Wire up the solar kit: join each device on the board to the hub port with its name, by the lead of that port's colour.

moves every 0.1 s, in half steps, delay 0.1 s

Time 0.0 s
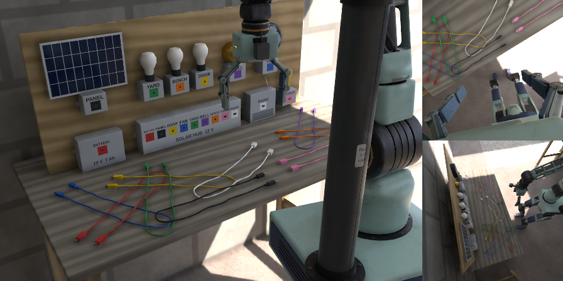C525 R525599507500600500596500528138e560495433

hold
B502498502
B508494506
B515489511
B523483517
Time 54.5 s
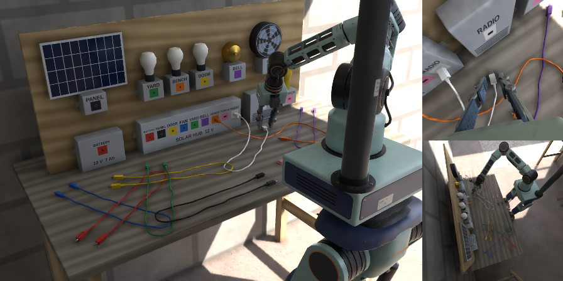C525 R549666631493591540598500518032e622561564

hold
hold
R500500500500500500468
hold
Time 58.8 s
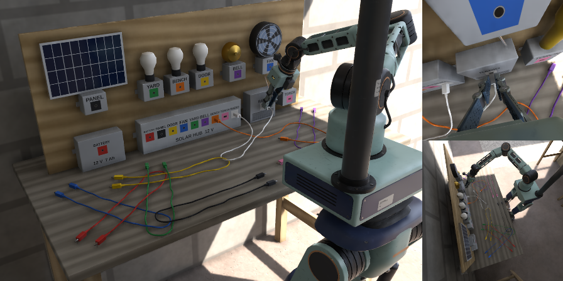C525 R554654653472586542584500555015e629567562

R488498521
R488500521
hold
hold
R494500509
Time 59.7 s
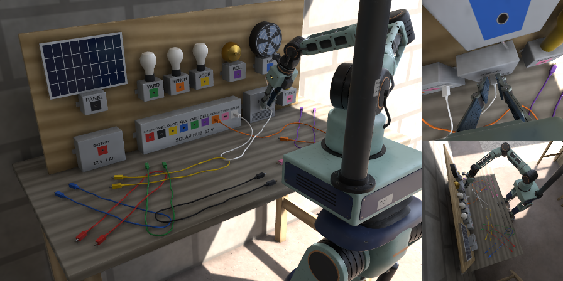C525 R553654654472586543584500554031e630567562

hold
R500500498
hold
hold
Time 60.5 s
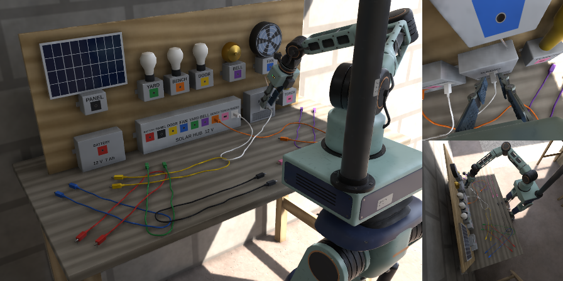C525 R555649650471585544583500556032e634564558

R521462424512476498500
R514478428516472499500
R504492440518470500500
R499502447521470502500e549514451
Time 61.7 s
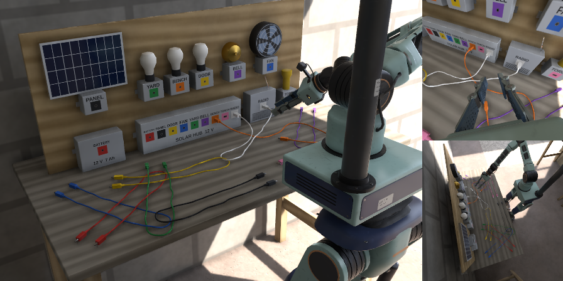C525 R559644613434559548536469588032e654549530

R501504433505464503500e473450499
R500504429498462498500e464446505
R499504427493464493500e457444511
R500506431485468487500e444438516
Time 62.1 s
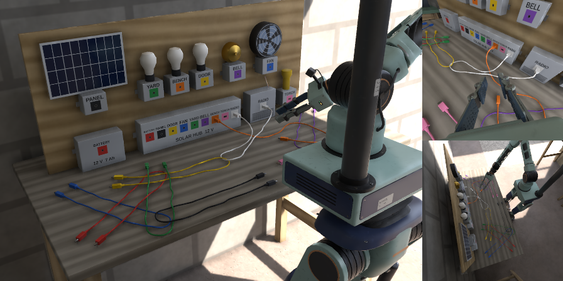C525 R560645598424559529511468594032e648538530

R501506434482470483500
R502504440481472479500
R503502444481474477500
R501504445483474475500
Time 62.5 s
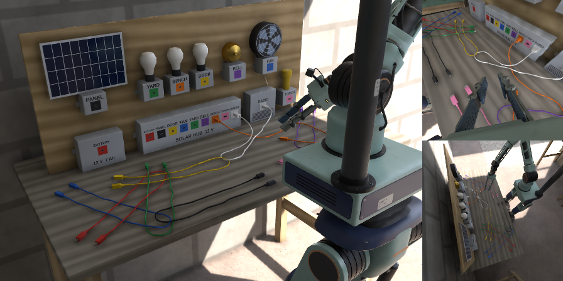C525 R561646584430571505487481597032e632524533

R501508447487474474500
R501510447489472474500
R501514445489472476500
R502522440492470479500
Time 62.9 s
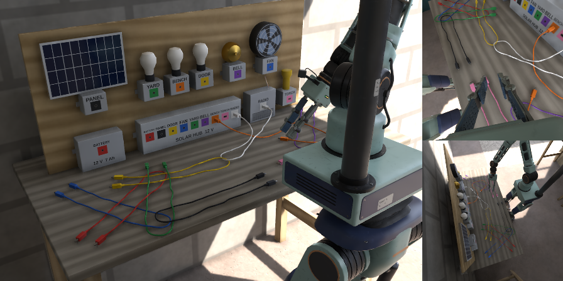C525 R561648571446583485465494594032e617517536

R502528440495468485500
R502526449496472491500
R502520461499478494500
R502512479
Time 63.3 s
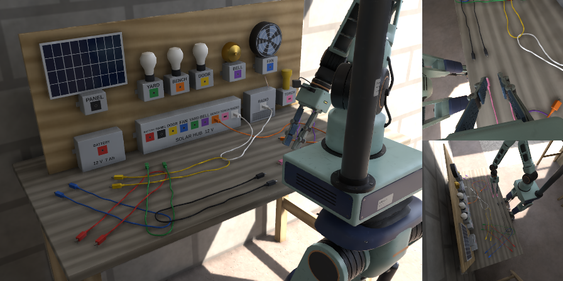C525 R562653560457586473447499585032e612517539

R498504492500496498500
hold
hold
hold
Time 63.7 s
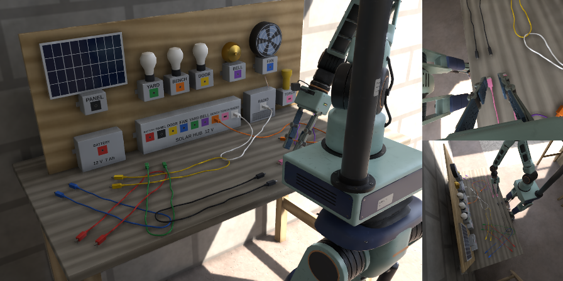C525 R562654559458587473445500584032e611517540

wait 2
R508526490
R517550482498502502500
R515556485
R509546492
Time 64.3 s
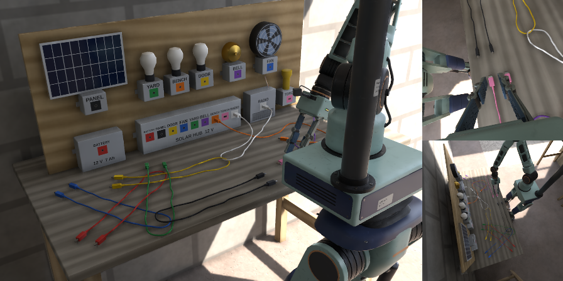C525 R564661557457586472446500584032e616523544

R503532495
R500518500
hold
R500502500
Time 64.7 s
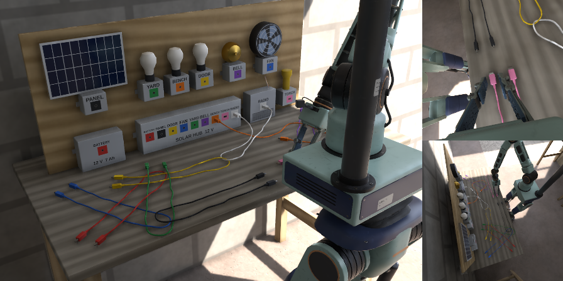C525 R565667556457586472446500584032e617526547

R500500498500500500468
hold
hold
hold
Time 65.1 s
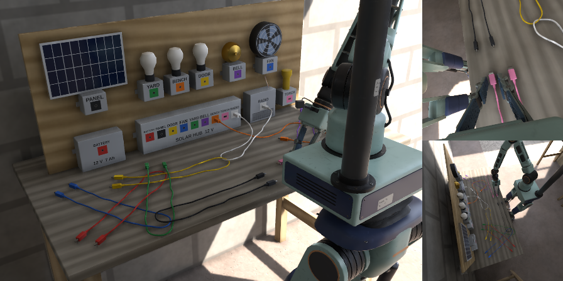C525 R565667556457586472446500584016e617526547

hold
hold
hold
hold
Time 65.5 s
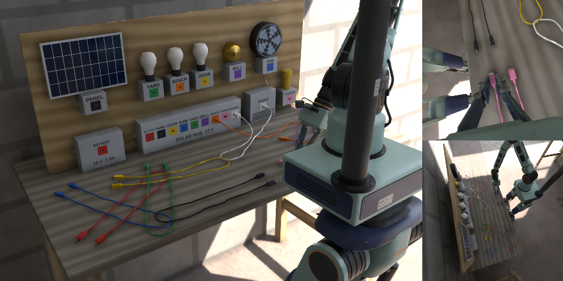C525 R565667556457586472446500584015e617526547

R497476507500508500500
R493450514500518500500
R483428526500530500500e481442449
R472422541500540500500
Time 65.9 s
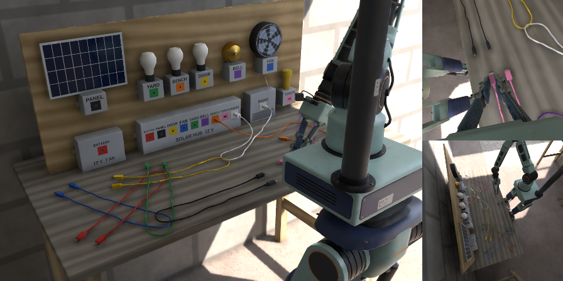C525 R563657559454586478457500591015e615518540

R457438562500546500500
R447460578500552502500
R440476588498554502500
R439480590500556502500
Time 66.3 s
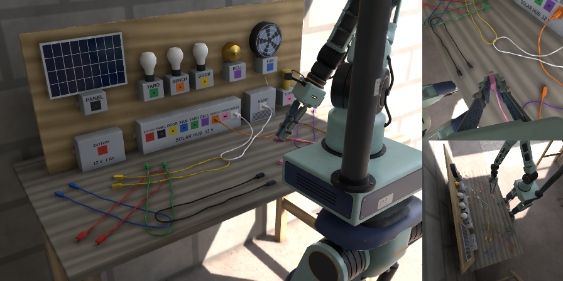C525 R552647575449586496494501600015e609512536

R439480590502556500500
R441478592502556500500
R441478590500554500500
R441480592500556500500
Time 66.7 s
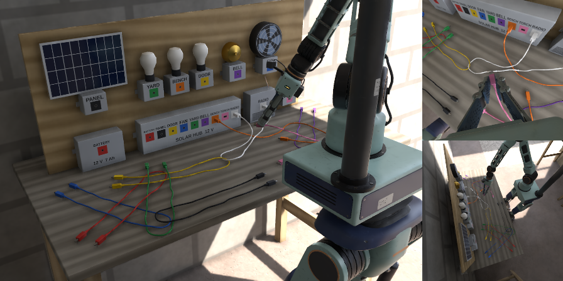C525 R540643592452586514530501595015e602511537

R441480590502554500500
R442480587502554500500
R444480585502552500500
R447480580502550500500e382504493
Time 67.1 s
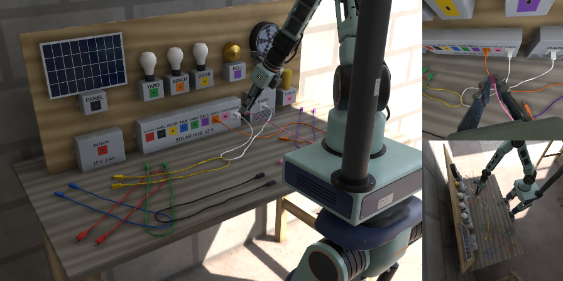C525 R527639611461586532565501576015e584510539

R456484566502542500500e394508489
R467488550502530498500e414512487
R481492528502518498500e447510492
Re479504496
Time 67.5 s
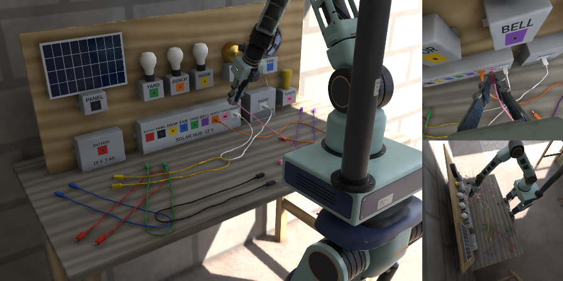C525 R518636623472587541583500556015e562512537

R500500502
hold
hold
hold
hold
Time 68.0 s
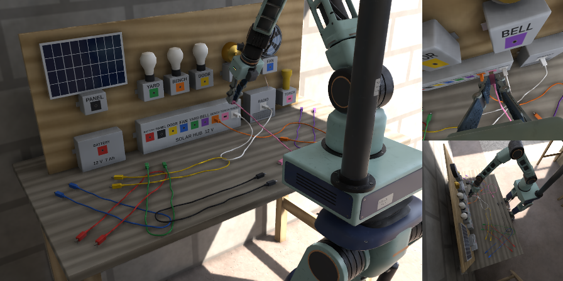C525 R518636624473586543584500554015e559512536

hold
R500518500
R498540500
R496556503
R496558503
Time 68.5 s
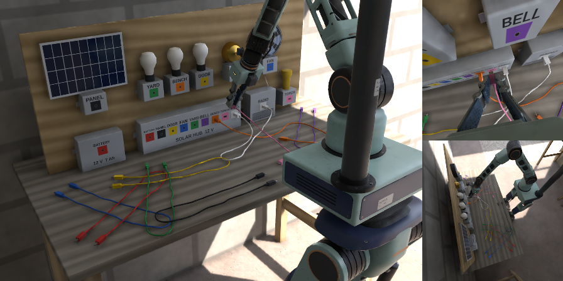C525 R517643624473586542584500554015e560516542

R498552502500500502500
R498542502
R498526502
R497514505
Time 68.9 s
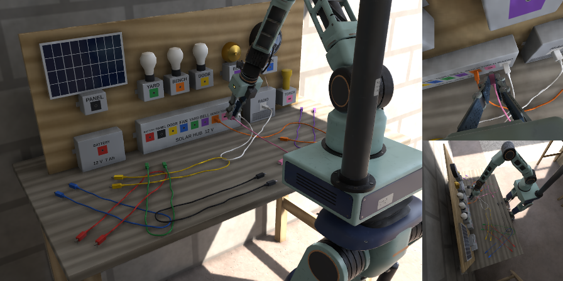C525 R517652625472586543584500554015e562522549

R493506507
R492502510
R490500512
R491500514
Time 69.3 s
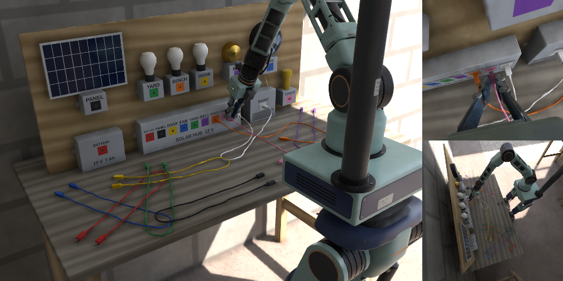C525 R515653627472586542584500554015e561523550

R491498518
R489498518
R486498523
R483500526
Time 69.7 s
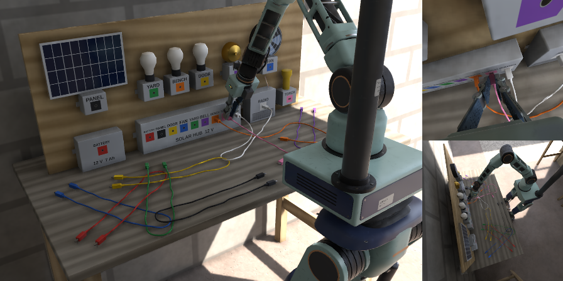C525 R514653629473587541584501554015e557524549

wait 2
R489498518
hold
R489498517
R496498509
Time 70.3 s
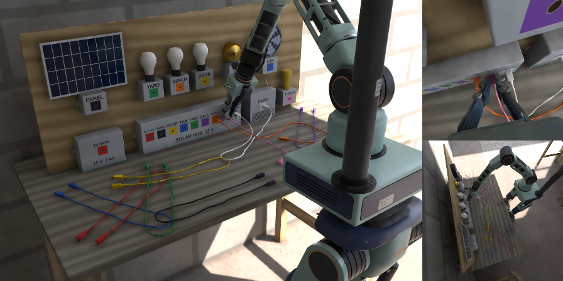C525 R514653630473587540584501554015e555525549

R500498500505498503517
R500498498
hold
R500500498500500500500
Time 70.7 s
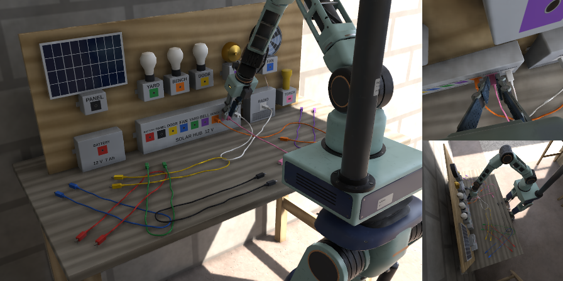C525 R514653629472586542584501555028e558524550

hold
R500500500
hold
hold
hold
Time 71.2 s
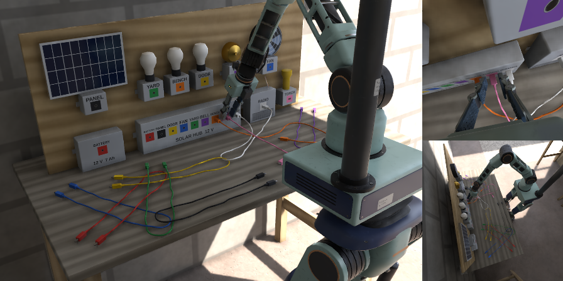C525 R514653629472586542584501555032e558524550

R511480483
R523460465500496500500
R536452446500480500500
R545464432500462500500
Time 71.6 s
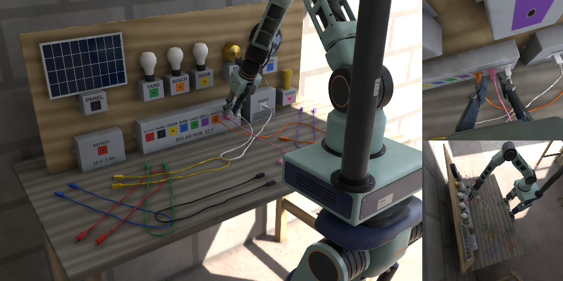C525 R517648624471586541582500557032e561520547

R547482429500446500500e625480493
R543496432500436500500
R540504435498434500500
R542506434498432502500
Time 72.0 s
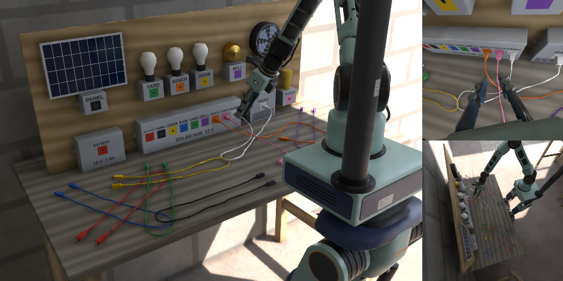C525 R528644608456587524548500588032e591515545

R541506432498432502500
R543506432498434500500
R542504434500434500500
R542506434500434500500
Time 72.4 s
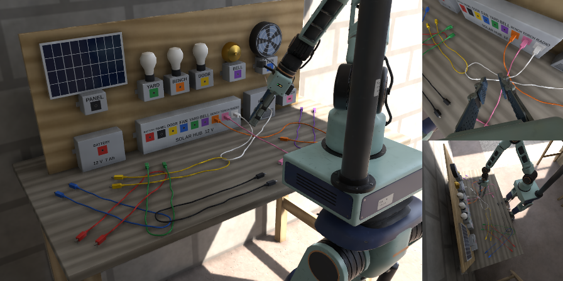C525 R536645595450586503506500600032e603518545

R544510434498434500500e522514508
R544516434498434500500
R544526434500434500500
R543532438500438498500
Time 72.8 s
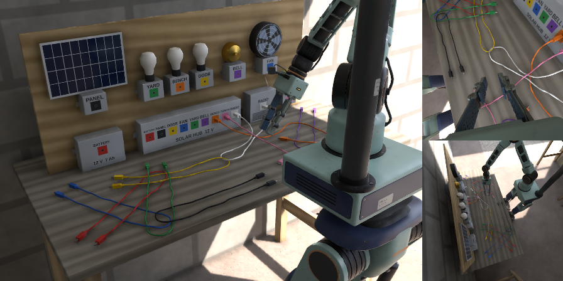C525 R547649579455586476452499587032e610522547

R534530448498450498500
R523524465498464498500
R512514481500480500500
hold
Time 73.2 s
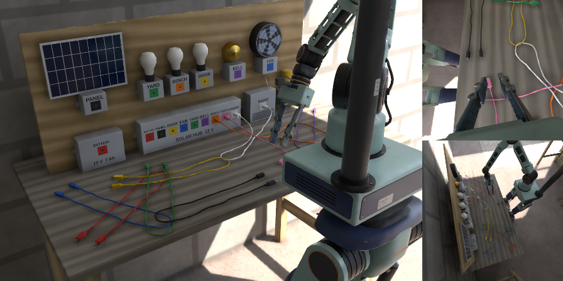C525 R553654571464586464429500570032e611525550

R500500498
R500500500500500498500
hold
hold
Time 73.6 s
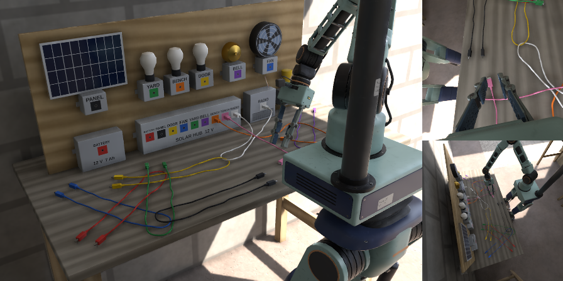C525 R553654570465586464428500570032e610525550

hold
R511524492
R522548485
R518554488498498502500
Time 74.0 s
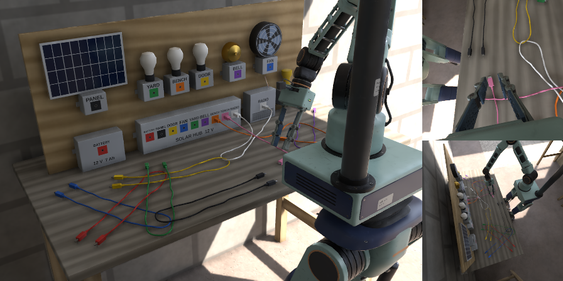C525 R555659569465586464428500570032e612528552

R511548494
R504532497
R502516498
R500506500
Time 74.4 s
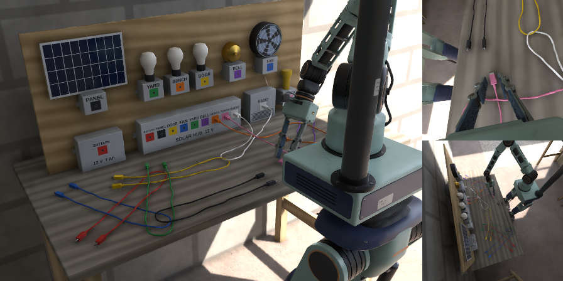C525 R557667568464586463428500569032e613534555

hold
hold
R500500500502500500468
hold
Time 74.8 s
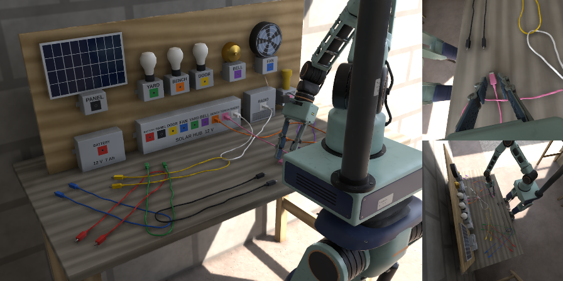C525 R557667568465586464428500569029e613534555

hold
hold
hold
hold
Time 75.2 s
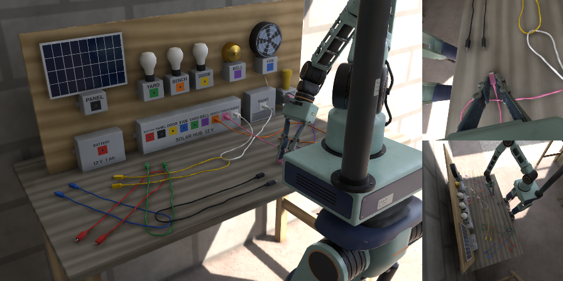C525 R557667568465586464428499569015e613533555

hold
hold
R501474504500504500500
R502446508500508500500
R504420509500512500500
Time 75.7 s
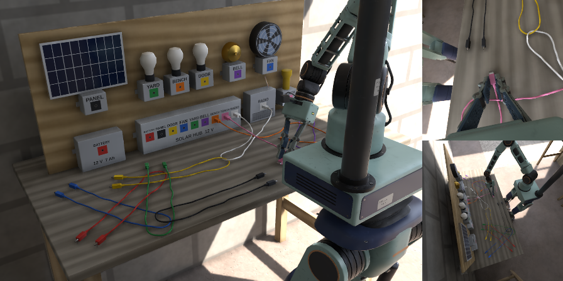C525 R557663568464586465429499571015e613529552

R505404513498516500500
R506396521498520500500
R508398531498524500500
R514410548498532500500
